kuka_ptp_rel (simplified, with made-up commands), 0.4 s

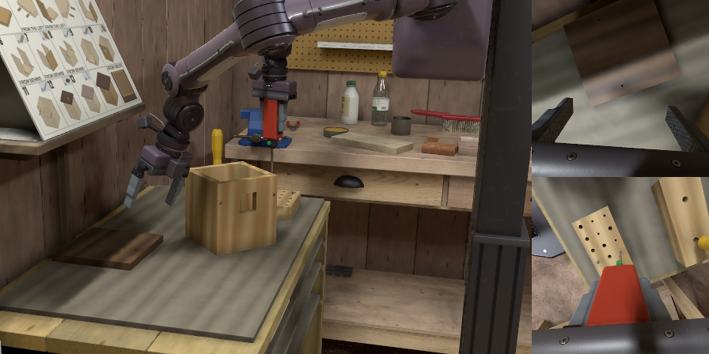R joints 103 49 -122 105 -66 2 -109, 461 -246 237, 0 0 -100, 96 -29 0, 42. L joints 76 34 -105 74 -50 -19 102, 614 203 143, 35 3 -94, -39 -91 -17, 110. Torso joints 920. Base. Camera 19 1569 595, 24 -94 -26, -97 -25 2

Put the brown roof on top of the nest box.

R: PTP_REL {A1 0.05, A2 0.04, A3 0.01, A4 0.10, A5 -0.04, A6 -0.02, A7 0.05}
R: GRIP(31.8)
L: PTP_REL {A1 -5.71, A2 -9.52, A3 4.01, A4 -19.96, A5 3.78, A6 4.18, A7 11.25}
